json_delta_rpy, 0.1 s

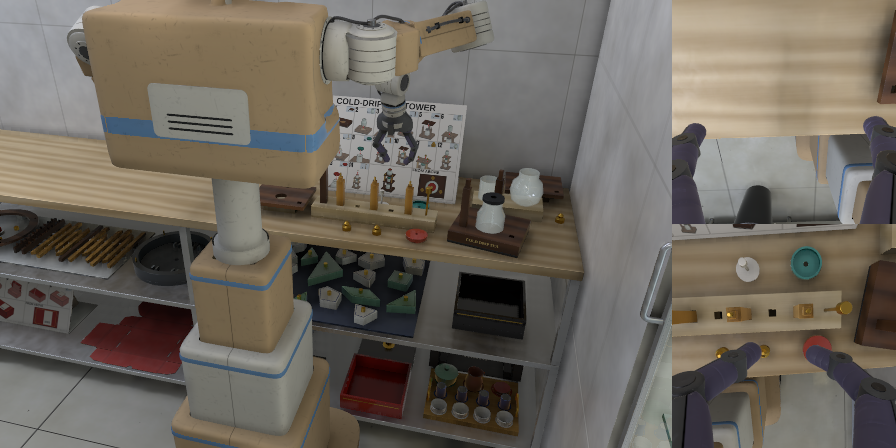R 412 -281 213, 25 -5 -97, -11 -99 2, 36, tips 0 -27 146, 0 26 146. L 428 309 183, 0 0 -100, 0 -100 0, 126, tips 0 75 146, 0 -74 147. Base. Camera -1037 -491 838, 84 22 -49, 25 -97 0

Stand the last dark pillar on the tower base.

{"right": {"position": {"x": 2.4, "y": 23.7, "z": 0.2}, "rotation": {"roll": 0.2, "pitch": -0.4, "yaw": 0.1}}}
